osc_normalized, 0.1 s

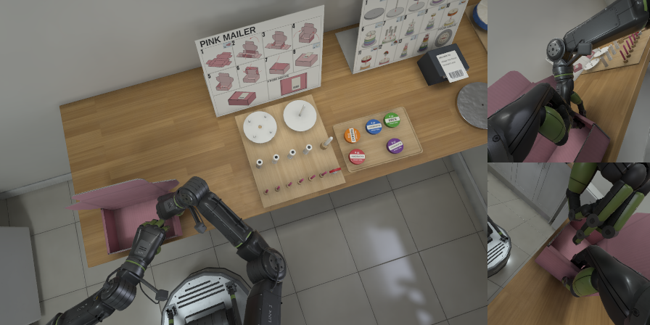R 517 -133 37, 1 1 -100, 0 100 1, 3, tips 15 40 123, 20 59 124, 4 58 124, -13 57 120, -27 59 108. L 470 -111 123, 31 -27 -91, -69 60 -41, 0, tips 21 -44 81, 17 -48 125, 6 -44 74, -10 -40 66, -22 -39 60. Base. Camera 381 -335 1050, 21 -8 -97, -35 -94 0

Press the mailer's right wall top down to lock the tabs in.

[0.000, 0.000, 0.000, 0.000, 0.000, 0.000, 1.00, 0.000, 0.000, 0.000, 0.000, 0.000, 0.000, 0.000, 0.000, 0.000, 0.000, 0.000, 0.000, 0.000, 0.000, 0.000, 0.000, 0.000, -0.034, 0.000, 0.000, 0.000, 1.00, 0.000, 0.000, 0.000, 0.000, 0.000, 0.000, 0.000, 0.000, 0.000, 0.000, 0.000, 0.000, 0.000, 0.000, 0.000, 0.000, 0.000, 0.000]
